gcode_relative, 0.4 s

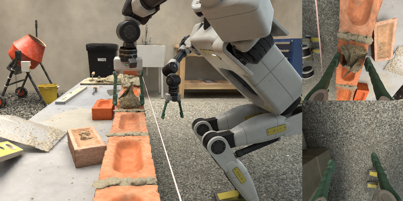R 320 -483 396, 0 0 -100, -98 -17 0, 124. L 607 243 672, 0 -9 -100, 100 0 0, 84. Camera 592 1157 878, -7 -97 -22, -100 7 1

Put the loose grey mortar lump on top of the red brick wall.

T2 G91 G1 X0.0 Y-0.3 Z0.0 A0.0 B0.0 C0.0 S43.6
